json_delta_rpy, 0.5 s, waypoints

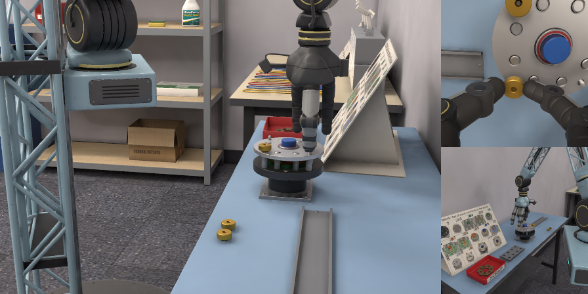R 435 -408 130, 0 -1 -100, 41 91 -1, 18, tips 0 -23 176, 30 97 176, 0 19 178, -30 94 176. Camera 21 -1410 426, 22 93 -28, 97 -23 0

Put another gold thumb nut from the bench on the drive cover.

{"arm": {"position": {"x": -0.6, "y": 0.3, "z": -4.7}, "rotation": {"roll": 0.0, "pitch": -0.1, "yaw": -0.2}, "grip": 0.02, "thumb": {"thumb_x": 0.0, "thumb_y": 9.4, "thumb_z": -3.0}, "index": {"index_x": 0.0, "index_y": -0.4, "index_z": 0.2}, "middle": {"middle_x": 0.0, "middle_y": -13.4, "middle_z": -5.1}, "ring": {"ring_x": 0.0, "ring_y": 0.5, "ring_z": -0.1}}}
